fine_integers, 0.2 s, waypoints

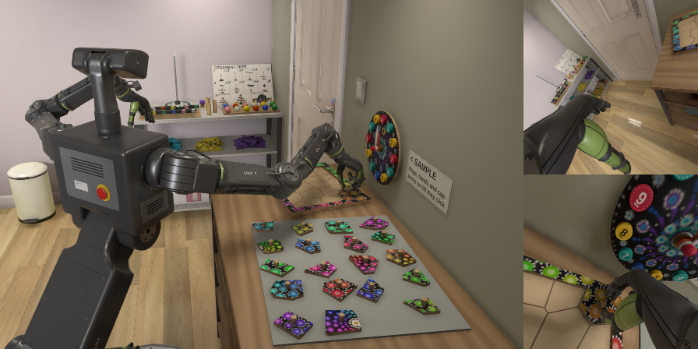R 653 -470 56, -1 0 -100, 52 -85 0, 25, tips 15 27 124, 24 66 125, 6 67 125, -10 40 66, -22 39 59. L 413 270 234, 0 0 -100, -100 0 0, 96, tips 15 12 123, 21 -106 124, 4 -106 125, -13 -107 122, -28 -104 102. Base. Camera -800 -935 748, 80 45 -40, 49 -87 0
65301,-47018,5564,-30244,-8458,149,2454,1520,2692,12433,2363,6620,12533,619,6672,12488,-986,4019,6589,-2160,3855,5861,41312,26998,23394,22189,-22194,-20,9600,1507,1201,12308,2109,-10565,12424,399,-10619,12530,-1252,-10691,12154,-2812,-10436,10222,0,0,0

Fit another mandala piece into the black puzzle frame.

63053,-47764,7137,-29992,-9335,158,2493,1516,2706,12433,2413,6607,12490,614,6612,12484,-988,4019,6612,-2139,3860,5878,41291,27016,23399,22191,-22200,-7,9600,1507,1201,12308,2109,-10565,12424,399,-10619,12530,-1252,-10691,12154,-2812,-10436,10222,10,5,2
